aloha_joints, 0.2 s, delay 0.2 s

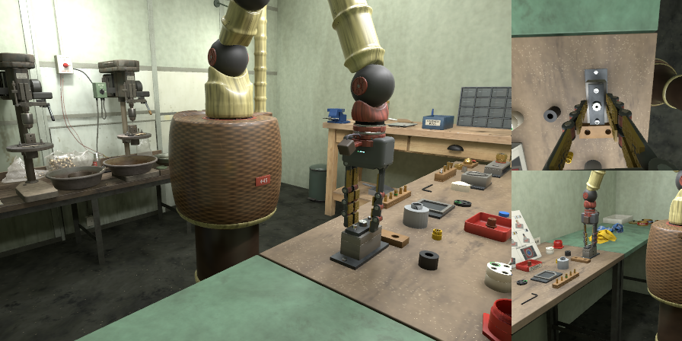R joints 6 39 17 100 0 24 -100, 593 -61 901, 0 0 -100, -100 -8 0, 40. Torso joints 341. Base. Camera 963 -682 1174, -74 63 -23, 65 76 -1
[0.109, 0.676, 0.292, 1.740, -0.006, 0.425, -1.750, 0.30, 0.341, 0.000, 0.000, 0.000]

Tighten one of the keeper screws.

[0.090, 0.629, 0.286, 1.764, 0.003, 0.452, -1.981, 0.11, 0.341, 0.000, 0.000, 0.000]
